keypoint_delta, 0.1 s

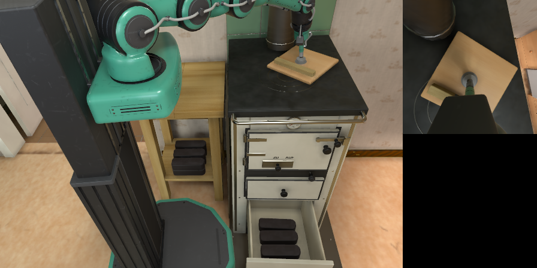R 350 633 1079, 18 96 23, 97 -13 -22, 0. Camera 1493, -6 68 74, 100 8 0

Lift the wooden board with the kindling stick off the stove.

R501499499506498505506497505
